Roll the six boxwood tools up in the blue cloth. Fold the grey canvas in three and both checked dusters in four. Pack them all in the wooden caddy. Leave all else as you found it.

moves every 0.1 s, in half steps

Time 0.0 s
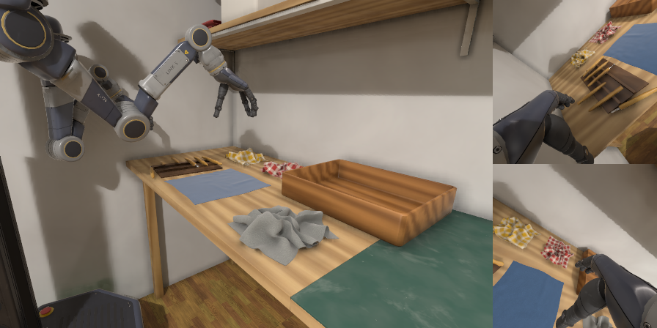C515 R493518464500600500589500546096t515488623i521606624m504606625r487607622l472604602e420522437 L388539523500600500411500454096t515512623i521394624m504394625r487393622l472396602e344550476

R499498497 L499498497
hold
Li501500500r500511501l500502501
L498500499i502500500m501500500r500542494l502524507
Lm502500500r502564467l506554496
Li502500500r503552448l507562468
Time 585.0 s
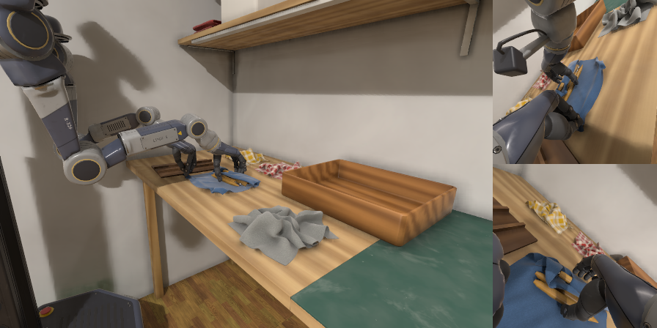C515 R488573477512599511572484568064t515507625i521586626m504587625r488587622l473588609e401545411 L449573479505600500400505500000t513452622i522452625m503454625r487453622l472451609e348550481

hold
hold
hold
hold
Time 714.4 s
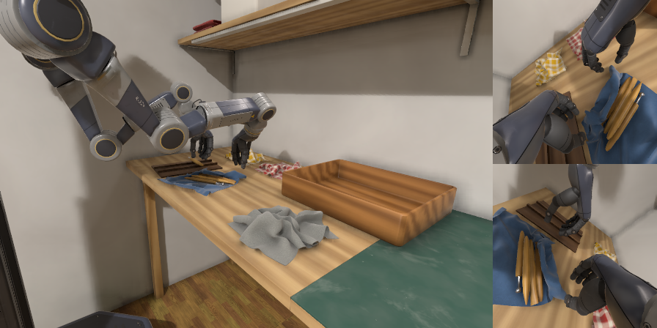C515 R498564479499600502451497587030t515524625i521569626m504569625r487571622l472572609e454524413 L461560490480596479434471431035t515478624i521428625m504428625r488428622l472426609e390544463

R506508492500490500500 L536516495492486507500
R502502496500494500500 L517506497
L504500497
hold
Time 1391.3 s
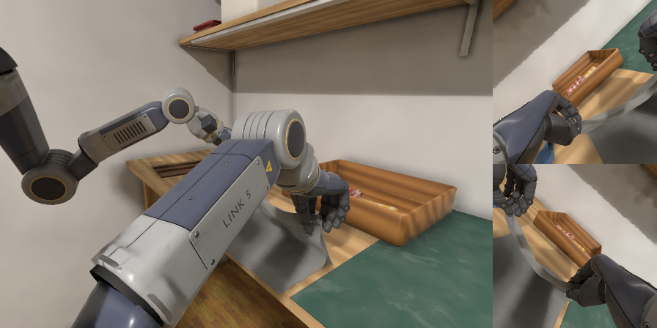C515 R534558359516597519565476572000t515535626i522549625m504551626r487547622l472549609e474548269 L506552405522597510411524461000t516459622i521446624m504446624r487449622l473447609e402545381

R487504489502500496500 L486504489502500496500
R485504490504500497500 L484506488503500495500
R483506489504500497500 L482506487503500495500
R484506488504500495500 L480506486503500495500
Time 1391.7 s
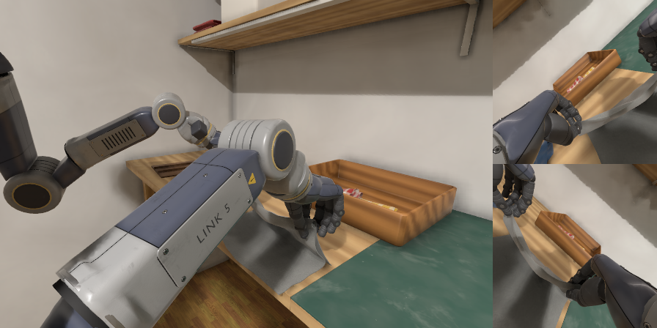C515 R532559357517596520564473572000t515535626i522549625m504551626r487547622l472549609e467549267 L503553403525596511412527461000t516459622i521446624m504446624r487449622l473447609e398548375

R484506488504500495500 L480508486503500495500
R484506488504500495500 L480508486502500496500
R484508488504500495500 L481510489503500495500
R484510488504500495500 L484512488503500495500
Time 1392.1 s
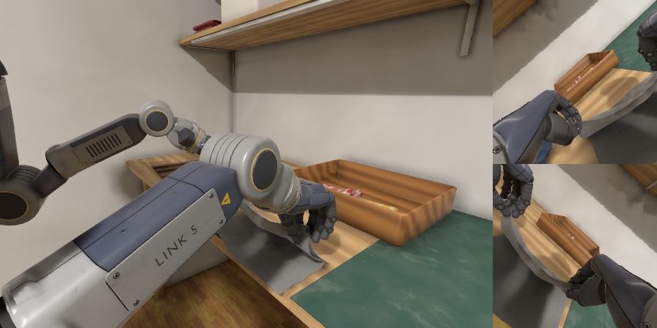C515 R528561354521595524563468571000t515535626i522549625m504551626r487547622l472549609e457550267 L499555400529595513413532461000t516459622i521446624m504446624r487449622l473447609e393550366

R485510486506500496500 L482516487503500493500
R485512486506500496500 L480516486503500493500
R486512489505500494500 L482516487503500493500
R485512490505500494500 L483516489503500493500
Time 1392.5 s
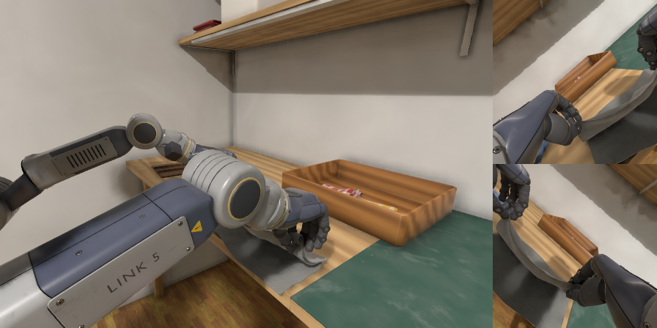C515 R525563352524593528562463569000t515535626i522549625m504551626r487547622l472549609e445550267 L495559397534593515415537462000t516459622i521446624m504446624r487449622l473447609e388550354

R488510492504500495500 L486514491503498495500
R491506491504500497500 L490510493502498496500
L493504497
L496502498501500498500
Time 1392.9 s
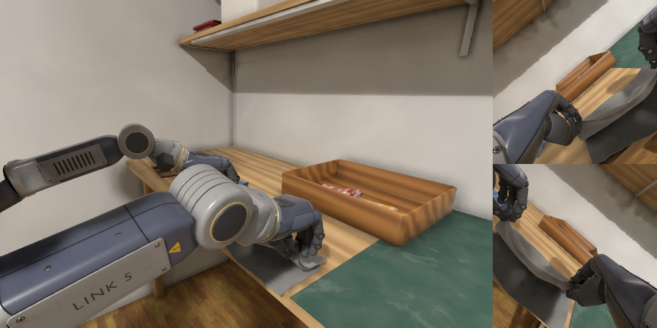C515 R523565350526592530561460568000t515535626i522549625m504551626r487547622l472549609e438549267 L493561396537592517417540462000t516459622i521446624m504446624r487449622l473447609e386550347

hold
R498500499
hold
R496502498501500498500 L497500496
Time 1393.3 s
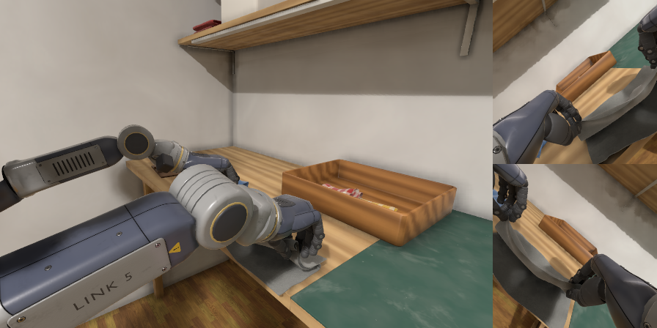C515 R523565351526592530561460568000t515535626i522549625m504551626r487547622l472549609e438549267 L493561396537591517417541462000t516459622i521446624m504446624r487449622l473447609e385550347

R494506495504500497500 L490508493501502498500
R490512493506500496500e463492507 L486514489502500496500
R486514491507500495500 L482520487503500495500
R486516489505500494500 L480522486503500493500e487486445
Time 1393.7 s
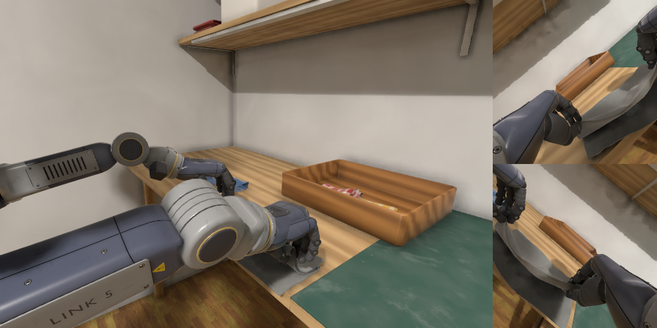C515 R522567350528590533560456567000t515535626i522549625m504551626r487547622l472549609e431547268 L491564394539591518417543463000t516459622i521446624m504446624r487449622l473447609e383549340

R487516489504500495500 L482522487
R489514490504500497500 L486520489502500496500
R490512493504500497500 L487518489
R492510494504500497500 L486518491501500498500
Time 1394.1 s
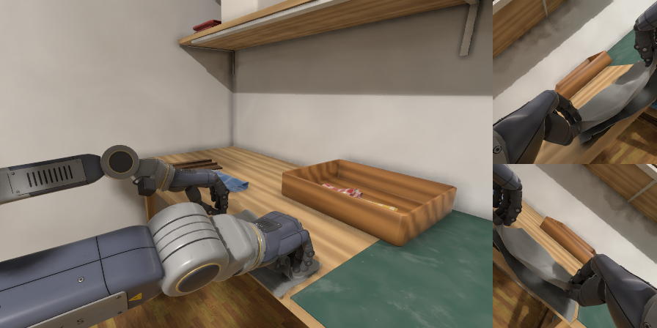C515 R519571348531588536558452566000t515535626i522549625m504551626r487547622l472549609e426545267 L488569391542589519419546464000t516459622i521446624m504446624r487449622l473447609e380546332

R494506495 L487516494
R495504496501500498500 L492512494
R497502496
hold
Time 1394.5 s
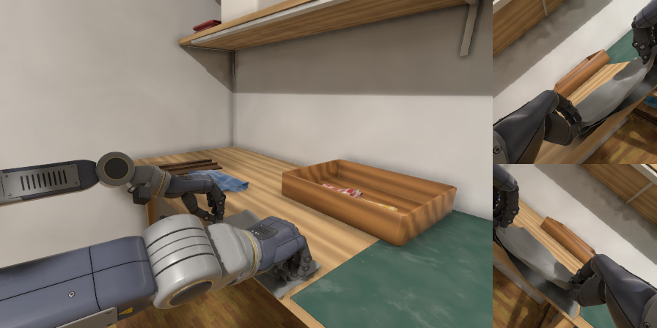C515 R519572347532587537558451565000t515535626i522549625m504551626r487547622l472549609e425545266 L486572390542589519419547464000t516459622i521446624m504446624r487449622l473447609e379545330

hold
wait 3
R496498500 L499496497
hold
R498498499
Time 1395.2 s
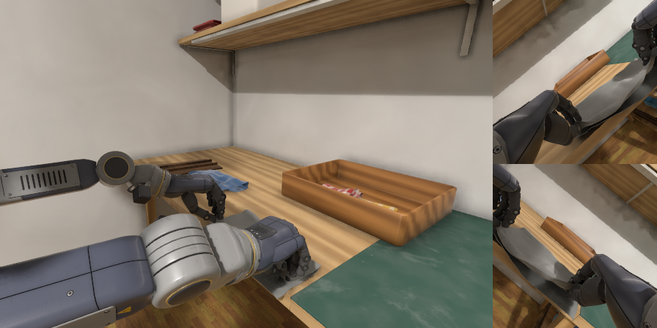C515 R518572347532587537558451565000t515535626i522549625m504551626r487547622l472549609e425545266 L486571390542589519419546464000t516459622i521446624m504446624r487449622l473447609e379545330

L498500499
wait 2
Rt501520494i498492497m500495498 L500496500i499505499
R500498500t500513496i498498499m500500499r500505500l499504501 L503494499t500499500i499501500m500498501r500497500l500497500
R502498501t500503497i499507500m500506499r500510500l499508501 L504492500501500498500t500505501i500497500m500495501r500493500l500494500
Rt500504498i500505500m500503499r500507500l500506500 L504492502t500509502i500493500m500492501r500490500l500491500
